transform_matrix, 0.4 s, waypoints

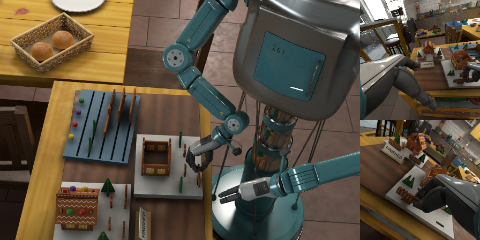R 367 -145 75, 14 7 -99, 49 -87 0, 2, tips 15 38 124, 21 54 125, 5 55 125. L 499 45 242, -30 -40 -87, -79 61 -1, 96, tips 15 12 123, 21 -106 124, 4 -106 125. Base. Camera 1497 279 1624, -61 -28 -74, -49 87 8
right matrix: 0.861 0.489 0.137 0.367 0.484 -0.872 0.074 -0.145 0.155 0.002 -0.988 0.075; gripper: 0.002; thumb: 0.015 0.038 0.124; index: 0.021 0.054 0.125; middle: 0.005 0.055 0.125
left matrix: -0.535 -0.789 -0.303 0.499 -0.681 0.615 -0.398 0.045 0.500 -0.007 -0.866 0.242; gripper: 0.096; thumb: 0.015 0.012 0.123; index: 0.021 -0.106 0.124; middle: 0.004 -0.106 0.125
base: 0.000 0.000 0.000

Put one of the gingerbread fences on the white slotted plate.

right matrix: 0.861 0.489 0.137 0.367 0.483 -0.872 0.076 -0.145 0.157 0.001 -0.988 0.066; gripper: 0.000; thumb: 0.016 0.047 0.121; index: 0.020 0.047 0.123; middle: 0.004 0.052 0.123
left matrix: -0.535 -0.789 -0.303 0.499 -0.681 0.615 -0.398 0.045 0.500 -0.007 -0.866 0.241
